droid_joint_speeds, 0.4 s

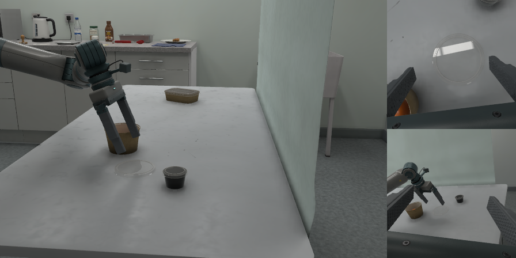R joints 34 13 -5 137 -113 78 18, 546 -31 331, 46 89 -7, 82 -45 -36, 128. L joints 49 59 -38 103 -126 98 59, 639 507 81, 31 20 -93, 53 -85 0, 128. Torso joints 599. Camera 1454 -161 435, -62 73 -29, 76 65 1

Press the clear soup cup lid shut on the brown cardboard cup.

[0.00, 0.00, 0.00, 0.00, 0.00, 0.00, 0.00, 0.00, -0.03, -0.02, -0.03, 0.00, -0.07, -0.05, 0.01, 0.00, 0.000]
